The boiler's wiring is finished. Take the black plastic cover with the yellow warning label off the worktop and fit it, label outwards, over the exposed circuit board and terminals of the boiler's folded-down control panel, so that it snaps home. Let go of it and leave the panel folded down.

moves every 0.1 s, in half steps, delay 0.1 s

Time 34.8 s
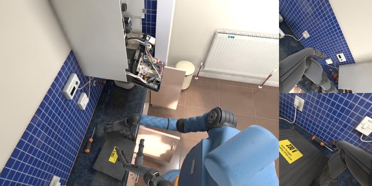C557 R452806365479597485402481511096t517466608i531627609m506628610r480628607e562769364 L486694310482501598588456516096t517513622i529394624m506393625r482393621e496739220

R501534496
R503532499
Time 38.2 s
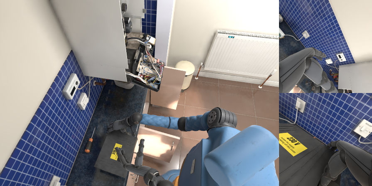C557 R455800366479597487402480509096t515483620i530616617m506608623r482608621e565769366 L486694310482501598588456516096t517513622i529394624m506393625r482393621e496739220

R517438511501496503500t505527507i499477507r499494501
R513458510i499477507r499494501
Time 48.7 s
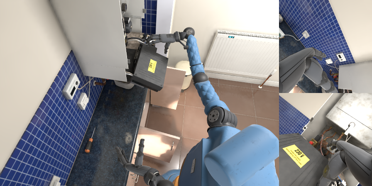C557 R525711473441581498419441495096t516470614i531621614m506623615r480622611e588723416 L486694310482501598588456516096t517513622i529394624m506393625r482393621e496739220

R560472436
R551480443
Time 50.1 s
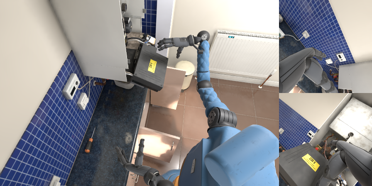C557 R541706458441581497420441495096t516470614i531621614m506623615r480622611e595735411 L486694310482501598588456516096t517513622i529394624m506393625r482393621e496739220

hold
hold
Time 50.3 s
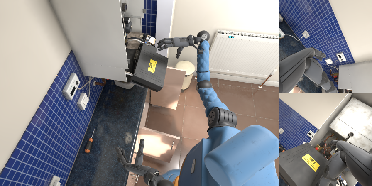C557 R541706458441581497419441495096t516470614i531621614m506623615r480622611e595735411 L486694310482501598588456516096t517513622i529394624m506393625r482393621e496739220

done
